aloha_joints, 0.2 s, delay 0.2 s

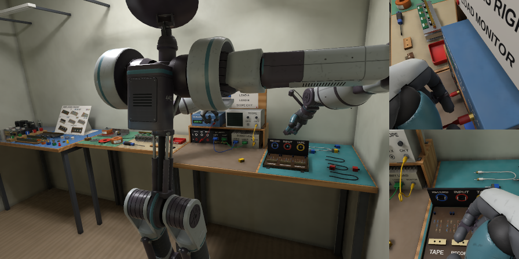R joints 79 94 -86 123 86 -39 52, 493 -392 1038, -13 55 -83, 95 -18 -26, 10, tips 25 37 133, 26 80 135, 9 54 93. L joints 67 23 -56 90 31 -113 142, 784 106 1018, 32 -27 -91, 0 -96 28, 11, tips 23 -37 133, 26 -80 135, 9 -55 84. Torso joints 553. Base. Camera -735 -451 1383, 88 41 -24, 41 -91 -6
[1.177, 0.405, -0.975, 1.566, 0.537, -1.965, 2.473, 0.09, 0.023, -0.037, 0.133, 0.026, -0.080, 0.135, 0.009, -0.055, 0.084, 1.371, 1.643, -1.501, 2.146, 1.498, -0.684, 0.915, 0.08, 0.025, 0.037, 0.133, 0.026, 0.080, 0.135, 0.009, 0.054, 0.093, 0.553, 0.000, 0.000, 0.000]

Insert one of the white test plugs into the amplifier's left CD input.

[1.132, 0.588, -0.945, 1.901, 0.613, -1.930, 2.355, 0.08, 0.023, -0.037, 0.134, 0.026, -0.080, 0.135, 0.009, -0.054, 0.093, 1.393, 1.443, -1.479, 1.951, 1.407, -0.684, 0.956, 0.08, 0.024, 0.037, 0.133, 0.026, 0.080, 0.135, 0.009, 0.055, 0.092, 0.552, 0.000, 0.000, 0.000]
